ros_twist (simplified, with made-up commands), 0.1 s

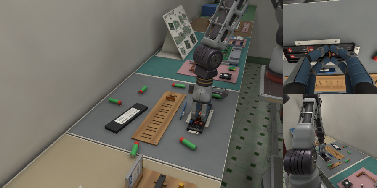R 584 389 26, 0 -1 -100, 2 100 -1, 0, tips 18 -9 147, 18 7 146, -18 8 146, -18 -8 146. Base. Camera 459 1223 583, 36 -80 -49, -91 -41 0

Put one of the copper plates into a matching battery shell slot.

twist: {linear: {x: 0.000, y: 0.000, z: 0.000}, angular: {x: 0.00, y: 0.00, z: 0.00}}
gripper: {position: 0.001}
thumb: {thumb_x: 0.000, thumb_y: 0.000, thumb_z: 0.000}
index: {index_x: 0.000, index_y: 0.000, index_z: 0.000}
middle: {middle_x: 0.000, middle_y: 0.000, middle_z: 0.000}
ring: {ring_x: 0.000, ring_y: 0.000, ring_z: 0.000}
cmd_vel: {linear: {x: 0.000, y: 0.000}, angular: {z: 0.00}}
